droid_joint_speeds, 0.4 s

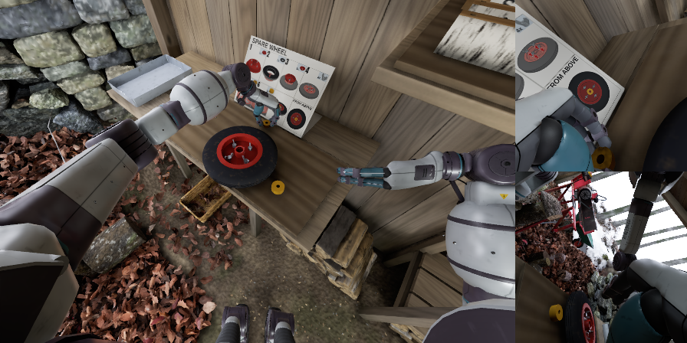R joints 5 31 19 123 -78 92 80, 450 -259 1051, 52 51 -69, -43 85 30, 119, tips 21 -14 152, 30 128 154, 6 130 154. L joints 67 22 -62 63 83 -61 -47, 807 26 895, 1 0 -100, -29 96 0, 25, tips 22 -35 153, 34 -81 155, 8 -81 154. Torso joints 559. Base. Head 5 56. Camera 112 6 1527, 55 5 -83, 9 -100 0

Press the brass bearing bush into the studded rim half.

[0.00, 0.00, 0.00, 0.00, 0.00, 0.00, 0.00, 0.00, 0.000, 0.000, 0.000, 0.000, 0.000, 0.000, 0.000, 0.000, 0.000, 0.09, 0.12, 0.04, 0.31, -0.07, -0.12, 0.34, 0.91, 0.000, 0.000, 0.000, 0.000, 0.000, 0.000, 0.000, 0.000, 0.000, 0.000, 0.000, 0.000, 0.000, 0.00, 0.00]
